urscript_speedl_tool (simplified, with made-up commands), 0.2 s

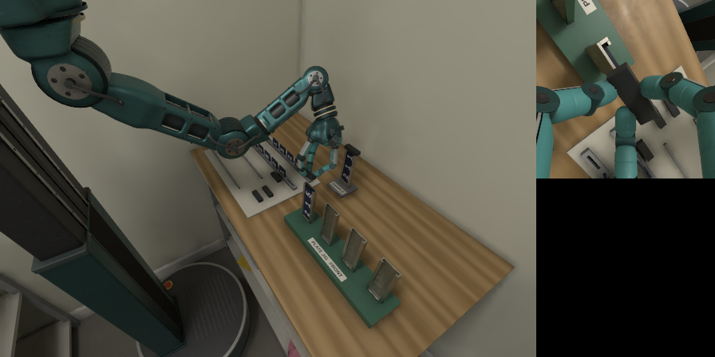R 97 494 539, -30 90 -32, -85 -10 52, 20, tips 0 -17 150, 19 11 151, -13 8 150. Base. Camera 1551, -3 69 72, 100 5 0

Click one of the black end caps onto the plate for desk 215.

speedl(in_tool([0.005, -0.015, 0.011, 0.02, -0.02, 0.01]), a=5)
rq_move(246)
set_thumb([0.000, 0.000, 0.000])
set_index([0.000, 0.000, 0.000])
set_middle([0.000, 0.000, 0.000])
set_base([0.000, 0.000, 0.00])
